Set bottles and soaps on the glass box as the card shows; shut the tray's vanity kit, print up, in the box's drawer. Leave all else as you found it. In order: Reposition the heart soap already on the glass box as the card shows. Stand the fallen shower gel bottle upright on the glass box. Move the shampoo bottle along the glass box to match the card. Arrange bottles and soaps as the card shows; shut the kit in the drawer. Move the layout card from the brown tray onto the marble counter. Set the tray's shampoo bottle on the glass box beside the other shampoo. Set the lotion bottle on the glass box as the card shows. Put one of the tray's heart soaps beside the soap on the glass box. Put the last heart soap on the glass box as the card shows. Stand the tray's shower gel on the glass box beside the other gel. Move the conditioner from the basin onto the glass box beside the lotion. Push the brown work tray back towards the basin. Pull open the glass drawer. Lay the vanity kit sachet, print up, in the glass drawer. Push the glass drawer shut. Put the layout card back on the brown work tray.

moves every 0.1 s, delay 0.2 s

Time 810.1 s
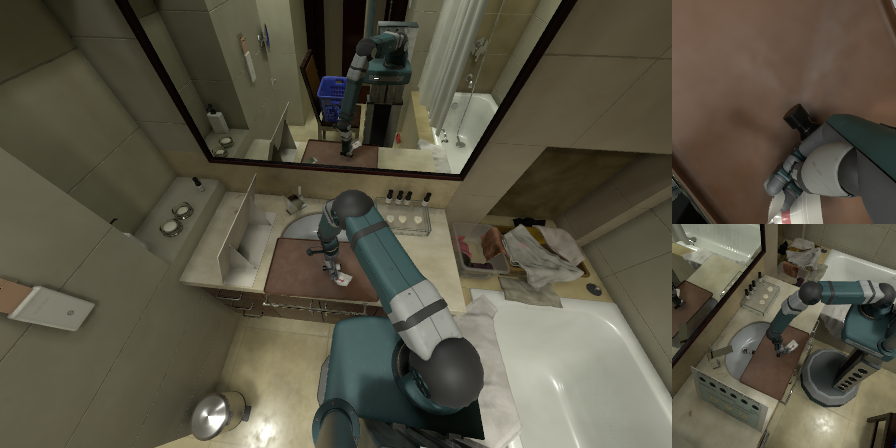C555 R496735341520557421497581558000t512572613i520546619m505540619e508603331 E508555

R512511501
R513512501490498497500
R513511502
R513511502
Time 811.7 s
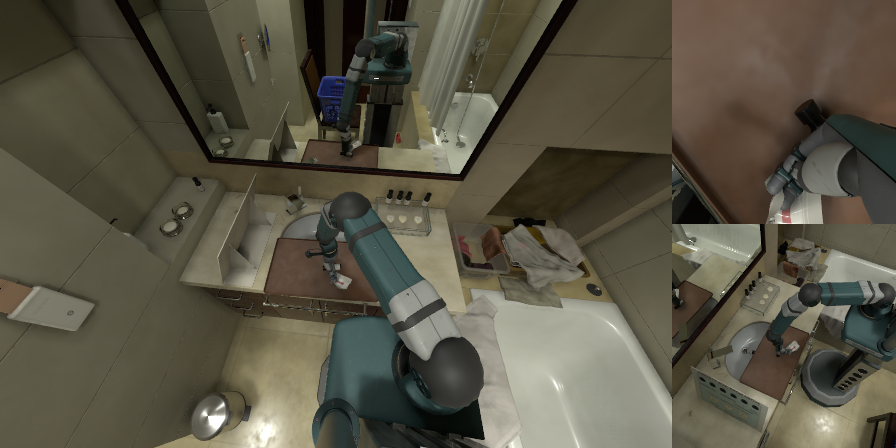C555 R496736338522554419498583555000t512573612i520547620m505541619e507605330 E508555

R516512499489498497500
R516512499
R516512498
R516512498488498497500
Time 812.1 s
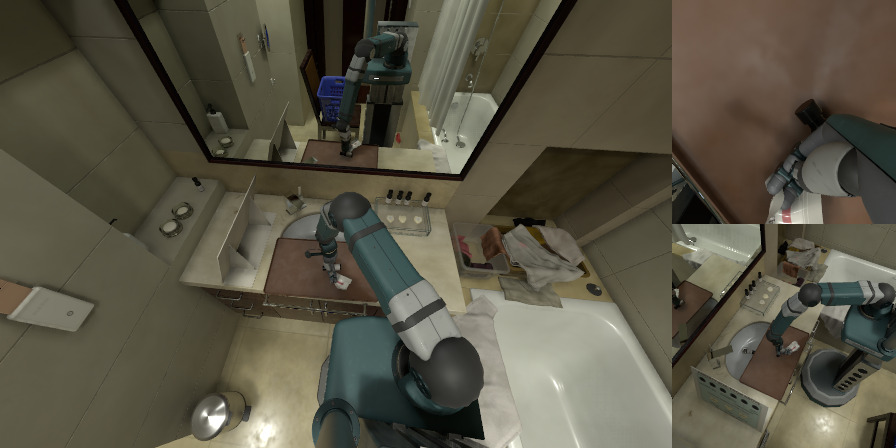C555 R496736338522554419498583555000t512573612i520547620m505542619e506605330 E508555

R517512498
R517512499
R517512499488499497500
hold
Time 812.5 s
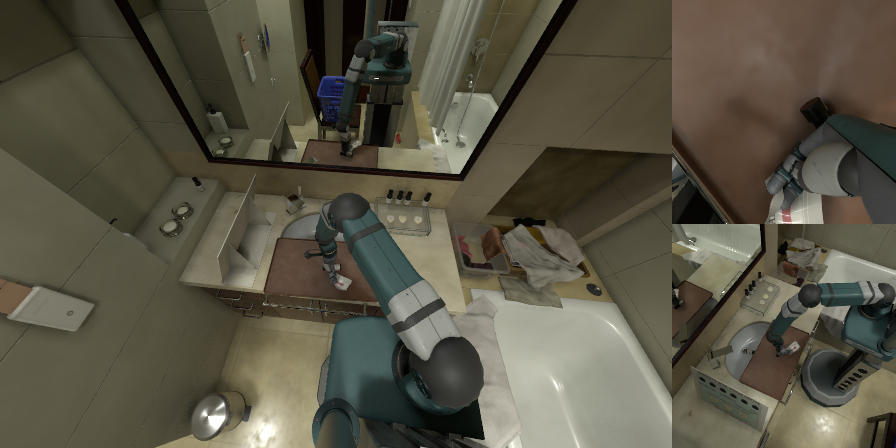C555 R496736337523553418498584554000t512574612i520547620m505542620e506605330 E508555

hold
hold
hold
hold
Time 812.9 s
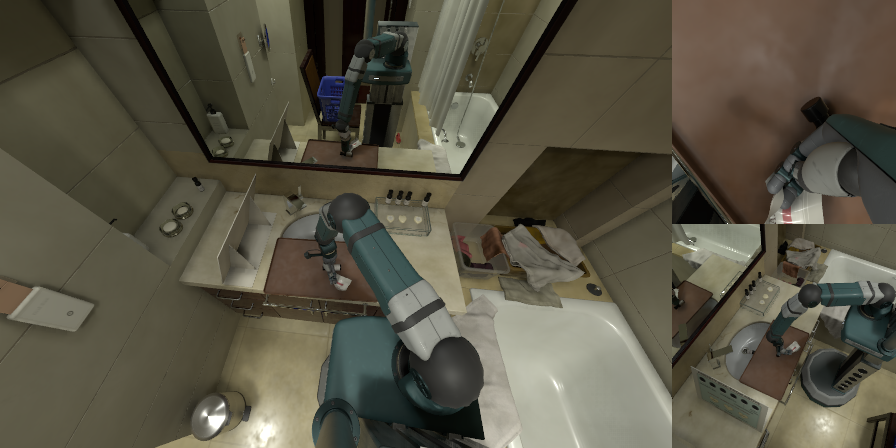C555 R495736337523553418499584554000t512574612i520547620m505542619e506605330 E508555

hold
hold
hold
hold
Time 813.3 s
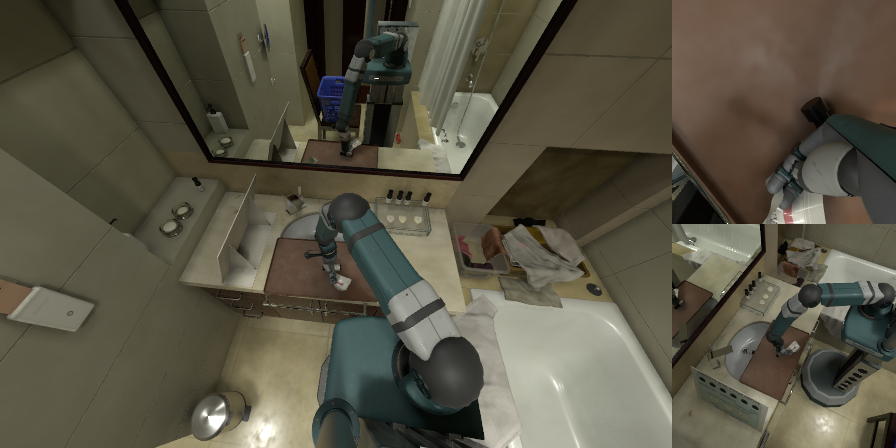C555 R495736337523553418499584554000t512574612i520547620m505542619e506605330 E508555

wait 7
R517512499488498497500
hold
R517512498
R517512498487498497500
R517511497
